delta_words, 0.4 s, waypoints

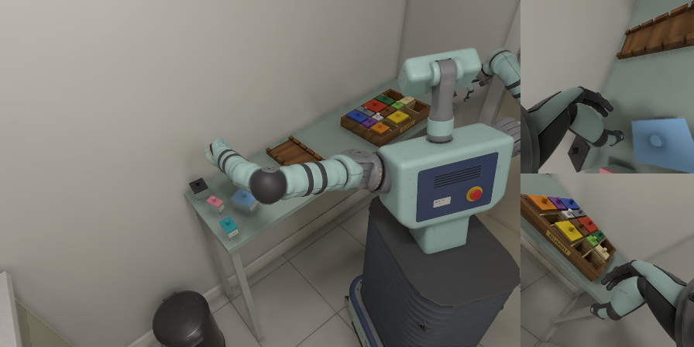R 691 835 1234, 0 100 0, -58 0 82, 36, tips 13 15 104, 20 64 106, 5 63 106. L -208 876 933, 0 99 -11, 4 -11 -99, 36, tips 12 -15 104, 20 -63 105, 5 -63 105. Base. Camera 978, -9 68 73, 99 13 0

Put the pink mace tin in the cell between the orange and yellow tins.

R right 0 close 1t500500500i500500499m500500500 L left 82 down 10 near 56 ccw 2 open 1t500500500i500500500m500501500 B500500500
